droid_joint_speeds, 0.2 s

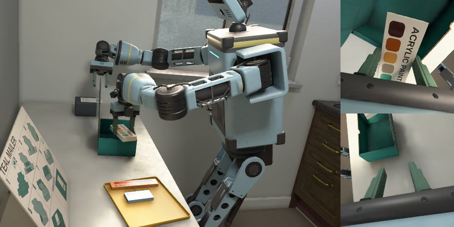R joints 81 32 -49 46 101 -94 -87, 597 -264 209, -7 69 -72, 99 10 1, 45. L joints 83 22 -83 91 72 -89 2, 468 77 111, 0 0 -100, -91 -42 0, 60. Torso joints 495. Base. Camera 479 1392 636, -14 -94 -31, -99 10 13

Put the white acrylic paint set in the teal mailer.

[0.00, 0.00, 0.00, -0.01, 0.00, 0.00, -0.01, 0.59, 0.08, -0.61, -0.07, -0.62, 0.02, 0.04, -0.74, 0.48, 0.001, 0.000, 0.000, 0.00]
